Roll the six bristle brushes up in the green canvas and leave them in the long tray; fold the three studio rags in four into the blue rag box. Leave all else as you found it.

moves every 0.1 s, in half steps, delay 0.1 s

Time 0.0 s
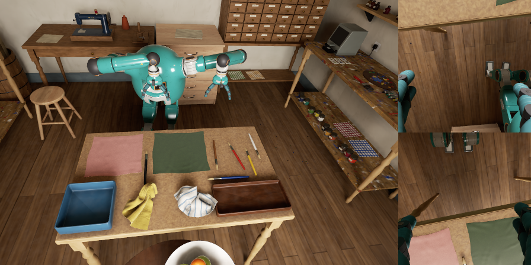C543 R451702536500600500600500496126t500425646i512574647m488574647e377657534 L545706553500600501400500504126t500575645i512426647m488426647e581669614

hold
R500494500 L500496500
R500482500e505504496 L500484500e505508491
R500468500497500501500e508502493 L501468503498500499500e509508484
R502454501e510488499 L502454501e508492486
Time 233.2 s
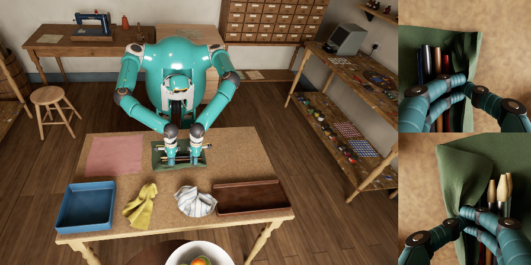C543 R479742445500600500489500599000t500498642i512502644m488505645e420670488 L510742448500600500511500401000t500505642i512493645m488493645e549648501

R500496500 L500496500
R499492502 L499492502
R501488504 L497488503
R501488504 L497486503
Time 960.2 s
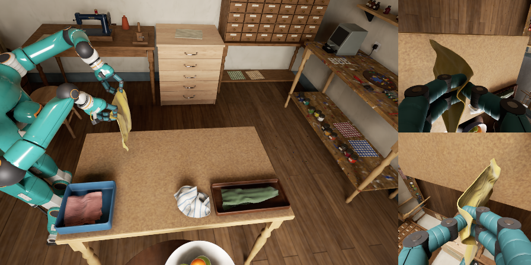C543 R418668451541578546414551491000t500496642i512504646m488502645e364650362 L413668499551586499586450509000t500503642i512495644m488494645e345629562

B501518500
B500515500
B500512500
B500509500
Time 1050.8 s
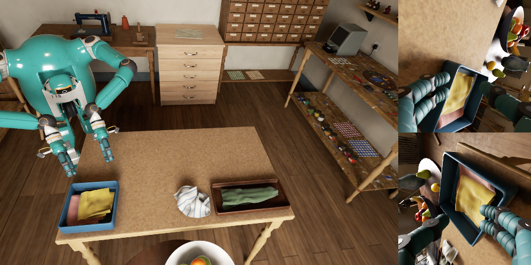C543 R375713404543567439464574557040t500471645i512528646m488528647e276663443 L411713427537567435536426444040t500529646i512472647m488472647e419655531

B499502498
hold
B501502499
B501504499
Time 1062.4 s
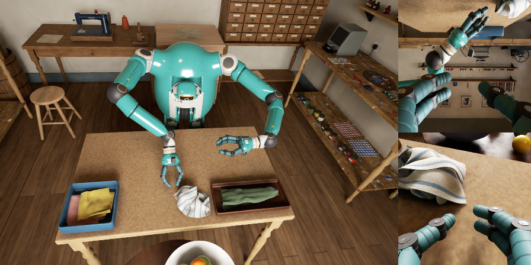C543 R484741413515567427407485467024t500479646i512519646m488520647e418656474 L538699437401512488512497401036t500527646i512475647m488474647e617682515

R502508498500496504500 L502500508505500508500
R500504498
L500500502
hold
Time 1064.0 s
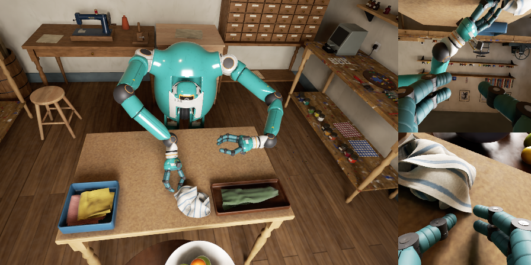C543 R487744408515567427413474458022t500481645i512519646m488519647e426656473 L538698439401508488512500401036t500527646i512475647m488474647e617684517

R503502488t500499500
R503502486
R503502486t500498500
R503502486
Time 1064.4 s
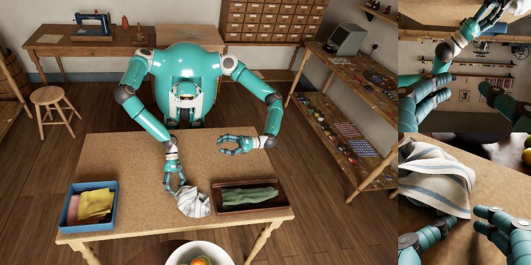C543 R488744405515567427413474458021t500481645i512519646m488519647e427656473 L538698439401508488512500401036t500527646i512475647m488474647e617684517

R503502486
R501502486t500498501
R501502486
R501502488t500498501
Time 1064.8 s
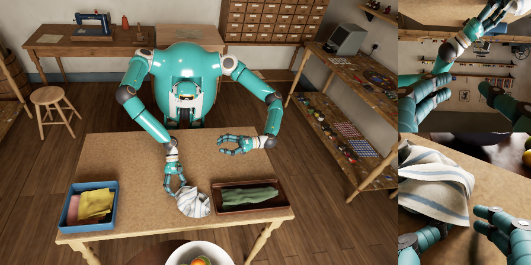C543 R488744402515567427413474458022t500480645i512519646m488519647e428657473 L538698439401508488512500401036t500527646i512475647m488474647e617684517

R503502490
R503502490
R500502492
Rt500498501
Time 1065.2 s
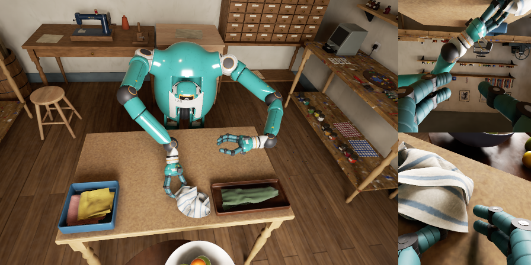C543 R489744401515567427413474458022t500480645i512519646m488519647e429657473 L538698439401508488512500401036t500527646i512475647m488474647e617684517

hold
hold
Rt500501500m500499500
R502502500t500506498i500496499m500496499
R502500500t500512496i500491498m500491497
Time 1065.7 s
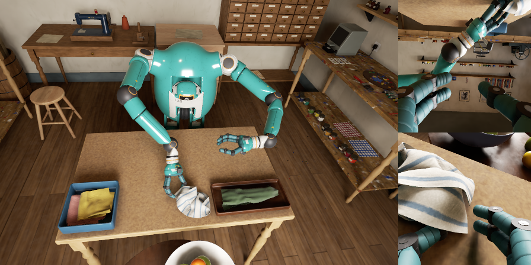C543 R489744400516567427413474458022t500480645i512519646m488519646e429657473 L538698439401508488512500401036t500527646i512475647m488474647e617684517

Rt500513495i500490497m500490497
R502496502t500515494i500488496m500488496
Ri500491497m500491497
R502498502t500491505i500505503m500505503
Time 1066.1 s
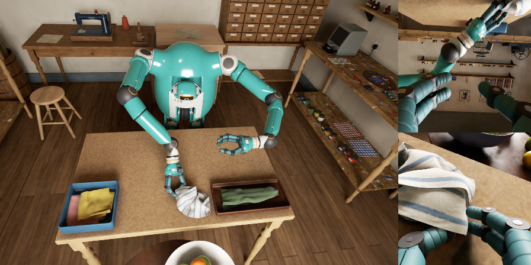C543 R489744401515567427413474458000t500495640i512508643m488508643e429657473 L538698439401508488512500401036t500527646i512475647m488474647e617684517

Rt500498502i500501502m500500501
R502498502t500506498i500495499m500494498
Rt500516492i500488495m500487495
R502498502i500488495m500488495
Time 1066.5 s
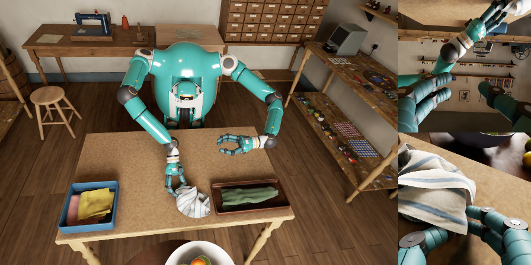C543 R490743401515567427413474458000t500494642i512507644m488508644e429657473 L538698439401508488512500401036t500527646i512475647m488474647e617684517

Rt500512494
R502498502m500489496
Rt500513494
Ri500490496
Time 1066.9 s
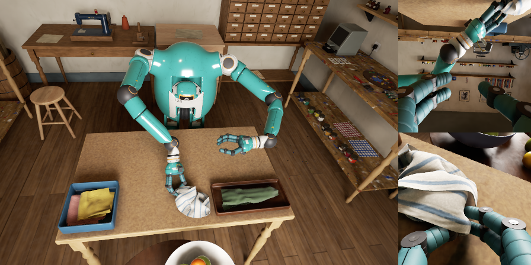C543 R490743402515567427413474458000t500495642i512507644m488508644e430657473 L538698439401508488512500401036t500527646i512475647m488474647e617684517

Rm500488495
R500500500t500513493i500489495
Rm500487495
Rt500514493
hold
Ri500489495
Ri500488495m500487494
hold
Rm500486494
R500498502t500515492
R498492504500500502500
R494484506502500502500
R492478507504498504500i500488494
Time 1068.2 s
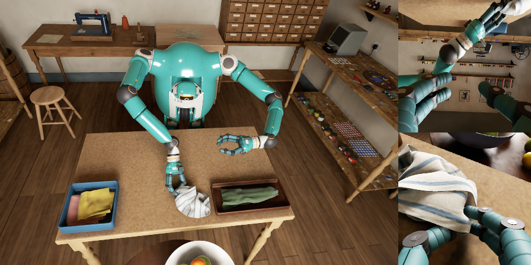C543 R490742402515567427413473458000t500495643i512506645m488508645e429655473 L538698439401508488512500401036t500527646i512475647m488474647e617684517

R488472507506498506500
R488470507506500506500
R489470509504500506500
R489468509504498506500e498458504
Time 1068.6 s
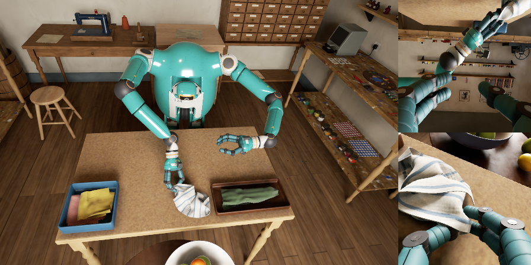C543 R487736404513570430415472456000t500495643i512506645m488508645e427647473 L538698439401508488512500401036t500527646i512475647m488474647e617684517

R487466509504496506500
R489464509504496506500
R489466509504496508500
R490462507503494510500
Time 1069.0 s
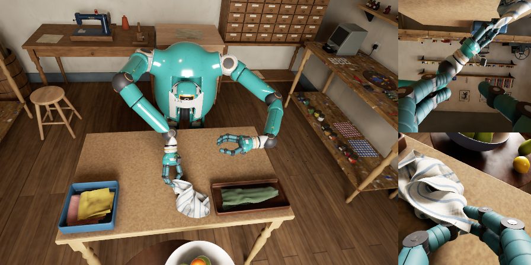C543 R485729406511572432417469454000t500495643i512506645m488508645e426640474 L538698439401507488512500401036t500527646i512475647m488474647e617684517

R491462509503492510500
R491460509503490510500
R489458509503488512500
R490456507501488514500e501452516
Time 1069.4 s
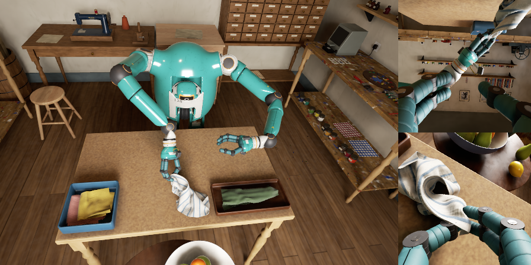C543 R483720408510575434423463447000t500495643i512506645m488508645e425629477 L538698439401507488512500401036t500527646i512475647m488474647e617684517

R491456509501488512500e503452516
R495456510501488512500
R493458512503488514500
R493452510501488514500
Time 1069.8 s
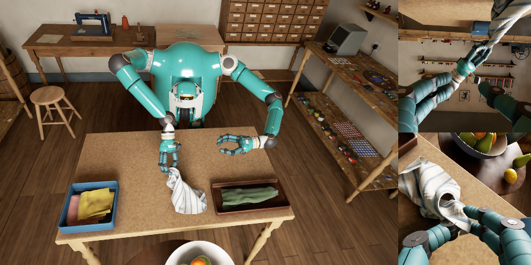C543 R481712410509576435431458441000t500495643i512506645m488507645e425622480 L538699439401508488512500401036t500527646i512475647m488474647e617684517

R495452510499488512500
R497456512499488512500
R499454512499486514500
R501452514499486514500
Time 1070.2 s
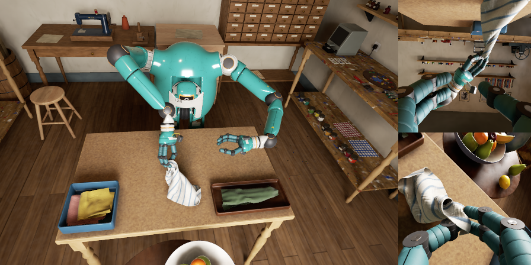C543 R480702412507577436441451435000t500495643i512506645m488507645e424614484 L538698439401508488512500401036t500527646i512475647m488474647e617684517

R501450514499488514500e503462524
R503450514499488514500e505462524
R503450514499486514500e503464524
R503454514499486514500
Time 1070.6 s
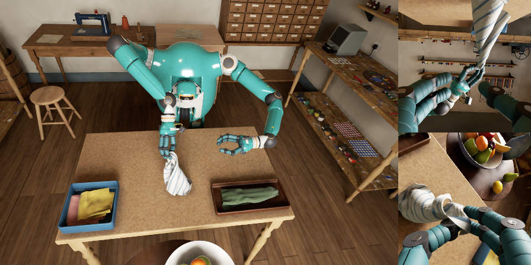C543 R480690415505577436453445431000t500495643i512506645m488507645e424606489 L538698439401507488512500401036t500527646i512475647m488474647e617683517

R503446514497486514500
R503448514499488514500
R503450514499488514500
R505450514499488512500
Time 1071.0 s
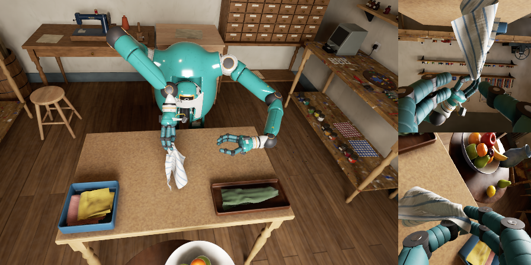C543 R481678418503577436468440427000t500495643i512506645m488507645e424599494 L538698439401508488512500401036t500527646i512475647m488474647e617684517

R505450514499488512500
R505450514499488512500
R505450514499488512500e499478522
R505446514499488512500e503476524
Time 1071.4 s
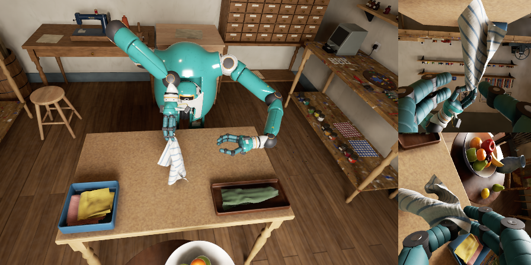C543 R482669421502576436479437425000t500495643i512506645m488507645e423595498 L538698439401508488512500401036t500527646i512475647m488474647e617684517

R507446514497488512500
R507444514497488512500
R507448514499490512500
R507446514497490512500
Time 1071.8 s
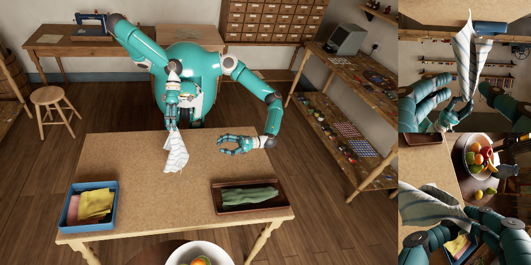C543 R483657424501576435492435425000t500495643i512506645m488507645e423591503 L538698439401508488512500401036t500527646i512475647m488474647e617684517

R509450513497490512500
R507454510497492510500
R507462510498492508500
R505468508498492506500
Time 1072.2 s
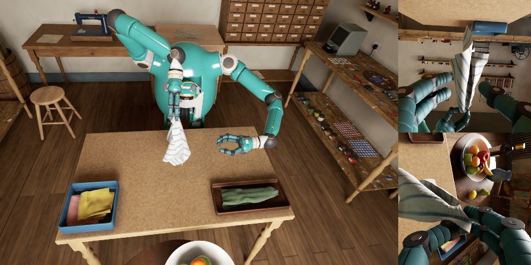C543 R485646427499575433503434425000t500495643i512506645m488507645e423588506 L538698439401508488512500401036t500527646i512475647m488474647e617684517

R504474506500494506500
R502486504
hold
hold
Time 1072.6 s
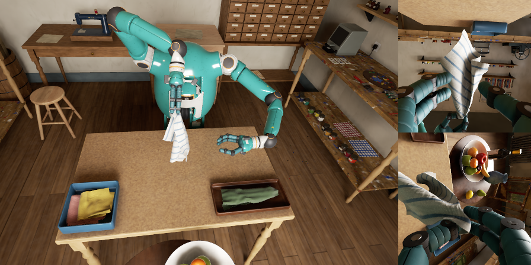C543 R486641429499574433508433426000t500495643i512506645m488507645e423587507 L538698439401508488512500401036t500527646i512475647m488474647e617684517

hold
E500499
E500486
E500464
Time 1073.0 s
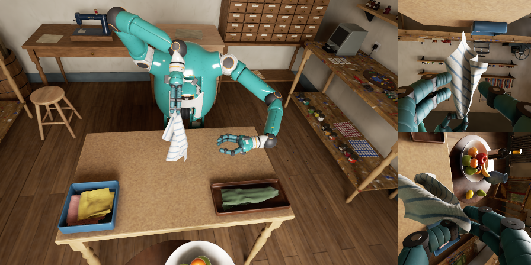C543 R486641428499574433508433426000t500495643i512506645m488507645e423586507 L538698439401508488512500401036t500527646i512475647m488474647e617684517

E500445
E500445
E500462
hold
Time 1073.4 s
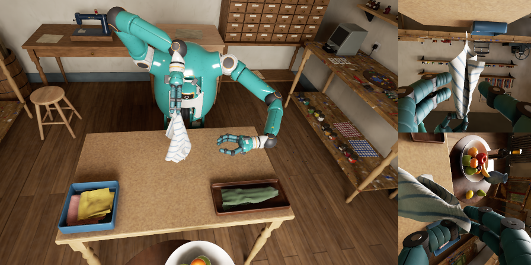C543 R486641428499574433508433426000t500495643i512506645m488507645e423586507 L538698439401508488512500401036t500527646i512475647m488474647e617684517

hold
hold
hold
hold
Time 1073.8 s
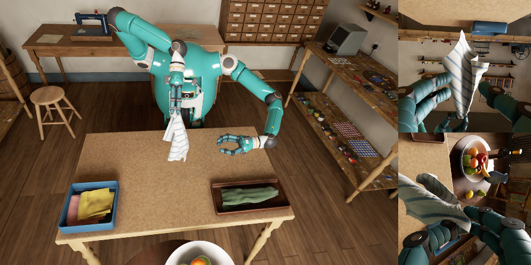C543 R486641428499574433508433426000t500495643i512506645m488507645e423587507 L538698439401508488512500401036t500527646i512475647m488474647e617684517

hold
hold
hold
hold
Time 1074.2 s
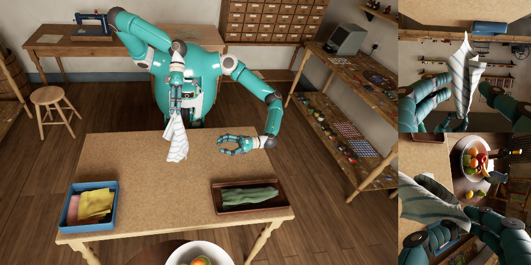C543 R486641428499574433508433426000t500495643i512506645m488507645e423587507 L538698439401508488512500401036t500527646i512475647m488474647e617684517

hold
hold
hold
hold
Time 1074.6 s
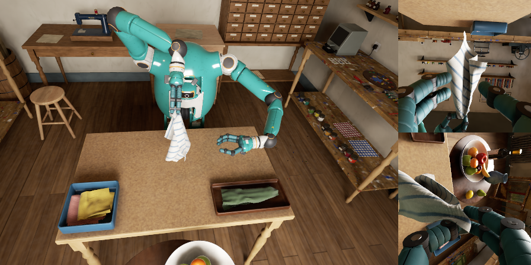C543 R486641428499574433508433426000t500495643i512506645m488507645e423587507 L538698439401508488512500401036t500527646i512475647m488474647e617684517

hold
hold
hold
hold
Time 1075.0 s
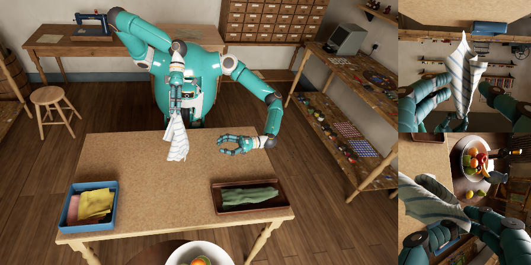C543 R486641428499574433508433426000t500495643i512506645m488507645e423587507 L538698439401508488512500401036t500527646i512475647m488474647e617684517

hold
hold
hold
hold
